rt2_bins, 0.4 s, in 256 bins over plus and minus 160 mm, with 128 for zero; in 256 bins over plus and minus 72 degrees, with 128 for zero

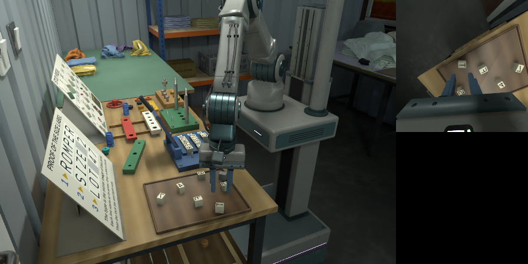R 458 401 70, 0 0 -100, 88 -47 0, 29. Base. Camera 760 981 569, -34 -82 -46, -92 39 -1

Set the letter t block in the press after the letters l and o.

0 135 139 116 128 128 123 188 128 128 128
